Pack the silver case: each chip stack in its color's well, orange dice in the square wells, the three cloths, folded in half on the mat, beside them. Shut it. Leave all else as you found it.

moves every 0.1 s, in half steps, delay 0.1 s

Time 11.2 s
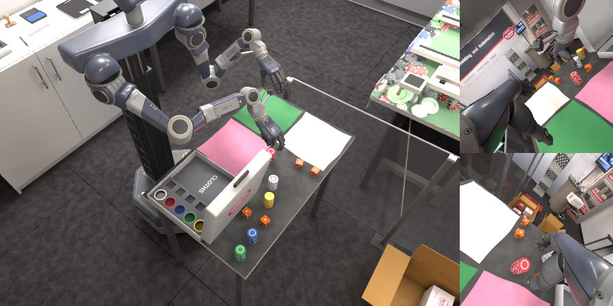C553 R537786478500600500575500434069t515506625i524589626m506589626r490540566l479539559e447738455 L539767541519594472447534578096t515512623i521394624m504394625r487393622l472396602e469785580

Rt500499500
hold
R496498500
R495498498
R495498498
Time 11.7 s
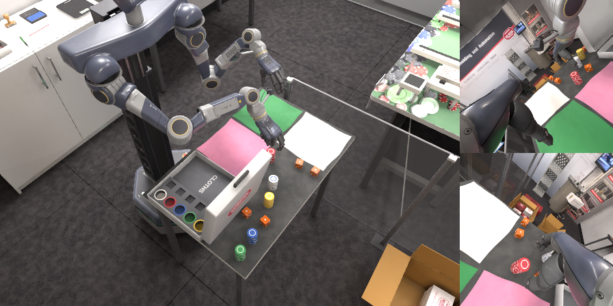C553 R536786478500600500575500434070t515504625i524589625m506590625r490540566l479539559e447739455 L539767541519594472447534578096t515512623i521394624m504394625r487393622l472396602e469785580

hold
hold
R498506501t500501500i500499500m500499500
R500518500t500504500i500498500m500497500r500500499
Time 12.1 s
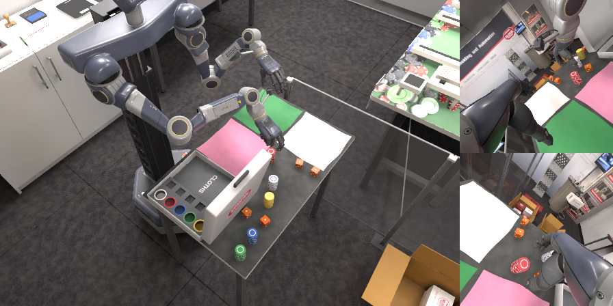C553 R536786478500600500575500434070t515504625i524589625m506590625r490540566l479539559e447739455 L539767541519594472447534578096t515512623i521394624m504394625r487393622l472396602e469785580

R500530500t500502500i500497500r499500500
R500538500t500505500i500497500m500497500r500500499
R501540502t500515499i500492500m500492499r500500498l500500498
R500540500t500503500i500496500m500496500r500500501l501500500
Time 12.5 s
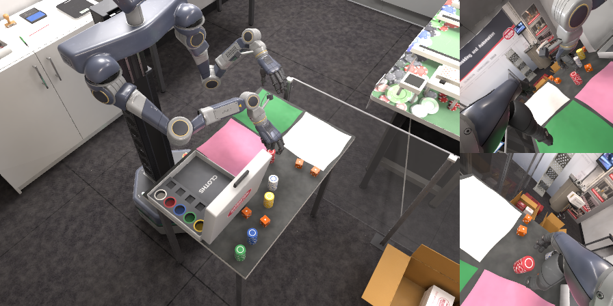C553 R537793478500600500575500434063t515509625i524586625m506586625r490540566l479539559e447741457 L539767541519594472447534578096t515512623i521394624m504394625r487393622l472396602e469785580

R498536501t500504500i500496500m500496500r500501500l501500500
R497530499t500495500i500501500m500501501r500500501l500500501
R496522500
R496514500i500501500m500501500
